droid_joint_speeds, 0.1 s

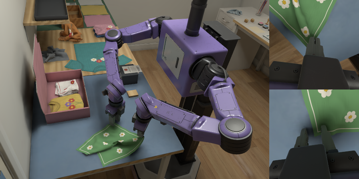R joints 80 7 78 89 -75 -90 -14, 427 70 18, 3 2 -100, 82 57 3, 33. L joints 103 75 61 136 -71 -84 43, 344 225 79, -3 -11 -99, -66 -75 10, 1. Torso joints 730. Base. Camera 631 825 896, -28 -71 -64, -95 31 7

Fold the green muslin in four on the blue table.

[-0.01, -0.03, -0.03, -0.03, -0.02, 0.03, 0.00, 0.64, 0.00, 0.00, 0.00, -0.01, 0.00, 0.00, -0.01, 1.00, 0.000, 0.000, 0.000, 0.00]
